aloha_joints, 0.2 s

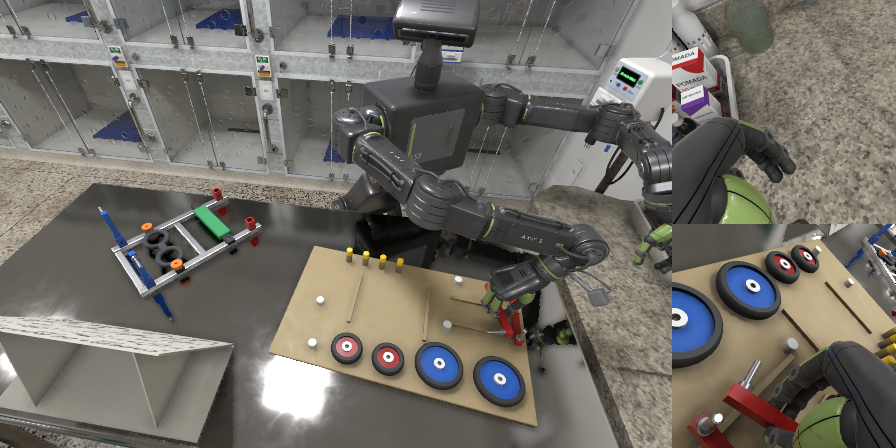R joints 91 -3 -101 55 87 -115 165, 519 -49 54, 3 1 -100, -33 -94 -2, 8, tips 15 34 124, 23 57 125, 6 57 125, -10 40 61, -21 40 55. L joints 90 50 -80 94 63 -91 110, 579 279 149, 16 -34 -93, -48 -85 22, 40, tips 15 -19 124, 23 -74 125, 7 -74 125, -10 -40 66, -21 -39 59. Torso joints 436. Base. Camera 767 -556 725, -67 28 -69, 38 93 1
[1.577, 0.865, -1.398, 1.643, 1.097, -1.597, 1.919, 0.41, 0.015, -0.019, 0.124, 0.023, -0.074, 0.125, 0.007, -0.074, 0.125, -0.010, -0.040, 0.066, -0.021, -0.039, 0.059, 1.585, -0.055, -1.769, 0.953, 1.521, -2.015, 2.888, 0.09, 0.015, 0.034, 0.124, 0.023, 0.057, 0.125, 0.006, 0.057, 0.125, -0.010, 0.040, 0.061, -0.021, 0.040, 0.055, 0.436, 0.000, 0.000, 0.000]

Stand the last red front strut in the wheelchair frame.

[1.571, 0.814, -1.414, 1.604, 1.067, -1.636, 1.929, 0.41, 0.015, -0.020, 0.125, 0.023, -0.074, 0.125, 0.007, -0.074, 0.125, -0.010, -0.040, 0.066, -0.021, -0.039, 0.059, 1.670, -0.032, -1.810, 1.009, 1.530, -1.987, 2.915, 0.00, 0.018, 0.060, 0.113, 0.021, 0.042, 0.119, 0.005, 0.044, 0.118, -0.010, 0.040, 0.059, -0.020, 0.040, 0.054, 0.437, 0.000, 0.000, 0.000]
